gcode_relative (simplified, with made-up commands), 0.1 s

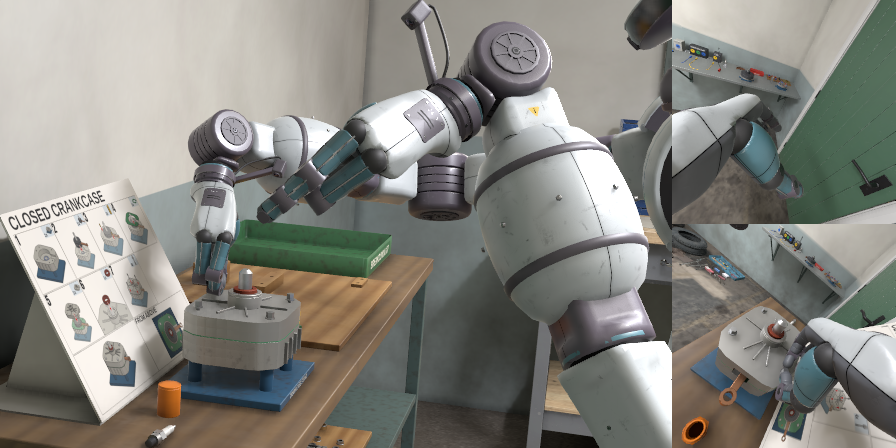R 791 31 981, 0 -1 -100, -17 99 -1, 0, tips 24 45 133, 27 74 135, 9 54 93. L 533 591 1231, 79 4 -61, 9 -100 4, 68, tips 21 2 153, 21 -118 155, 9 -54 93. Base. Camera 272 1553 1380, 21 -96 -17, -97 -23 7

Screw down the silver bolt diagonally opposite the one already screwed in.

T1 G91 G1 X-0.1 Y-0.5 Z0.1 A0.0 B0.1 C-8.8 S0.0
T1 M100 (index) 0.5 -2.2 -1.0
T2 G91 G1 X0.0 Y0.0 Z0.0 A0.0 B0.0 C0.0 S67.8
